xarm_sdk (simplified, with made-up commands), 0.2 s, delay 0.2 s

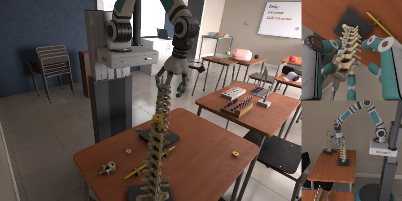R 525 4 283, -15 -2 -99, -16 -99 5, 70, tips 0 -43 147, 40 -13 147, 25 34 147, -26 35 147, -42 -13 146. Base. Camera 1040 -484 574, -72 54 -44, 58 81 5
arm.set_servo_cartesian([524.7, 4.1, 282.8, 177.2, 8.5, -9.8])
arm.set_gripper_position(376)
arm.move_thumb(0.0, -42.5, 146.6)
arm.move_index(40.1, -12.7, 146.6)
arm.move_middle(25.1, 34.4, 146.6)
arm.move_ring(-26.0, 35.1, 146.5)
arm.move_little(-42.3, -13.3, 146.4)
base.move(0.0, 0.0, 0.0)

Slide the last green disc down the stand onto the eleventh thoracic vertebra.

arm.set_servo_cartesian([528.3, 4.3, 283.1, 177.2, 8.5, -9.8])
arm.set_gripper_position(378)
arm.move_thumb(0.0, -42.2, 147.2)
arm.move_index(41.0, -13.5, 146.5)
arm.move_middle(25.0, 34.4, 147.1)
arm.move_ring(-25.0, 35.1, 146.5)
arm.move_little(-42.0, -13.5, 146.2)
